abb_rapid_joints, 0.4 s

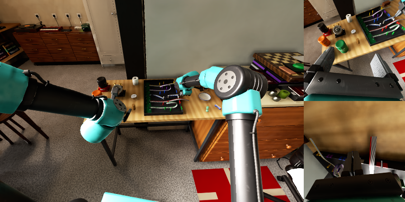R joints -12 55 81 -34 30 114, 802 -108 887, 35 11 -93, -91 -19 -36, 2. L joints -20 3 146 48 -41 109, 433 226 1071, 89 3 -46, -15 -92 -36, 94. Camera 51 12 1505, 71 11 -69, 15 -99 0
T_ROB_R: MoveAbsJ [-12.1,55.0,81.4,-34.1,30.1,113.7], vmax, fine, tool0;
T_ROB_R: g_MoveTo 1.6;
T_ROB_L: MoveAbsJ [-20.5,2.6,146.0,48.1,-40.7,108.7], vmax, fine, tool0;
T_ROB_L: g_MoveTo 94.0;

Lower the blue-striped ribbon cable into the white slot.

T_ROB_R: MoveAbsJ [-8.4,51.9,93.7,-69.4,11.9,141.3], vmax, fine, tool0;
T_ROB_R: g_MoveTo 0.0;
T_ROB_L: MoveAbsJ [-20.5,2.6,146.0,48.2,-40.8,108.6], vmax, fine, tool0;
